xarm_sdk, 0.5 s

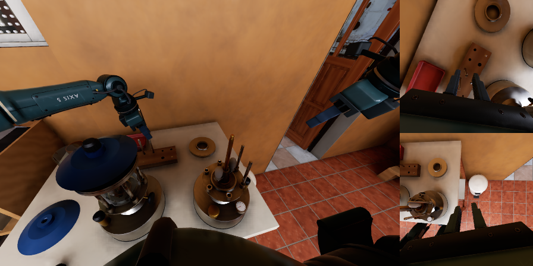R 318 -379 291, 41 11 -90, 26 -96 0, 25. L 560 90 140, 6 -24 -97, -97 -26 0, 29. Base. Camera 112 -20 487, 75 -18 -64, -23 -97 0
right.set_servo_cartesian([317.8, -378.9, 290.7, 179.8, -25.3, 15.3])
right.set_gripper_position(190)
left.set_servo_cartesian([560.1, 90.0, 139.7, -180.0, -14.1, -75.1])
left.set_gripper_position(220)
base.move(0.0, 0.0, 0.0)

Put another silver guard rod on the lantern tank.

left.set_servo_cartesian([558.0, 91.7, 116.2, -179.8, -13.7, -75.2])
base.move(-0.2, 0.1, 0.0)
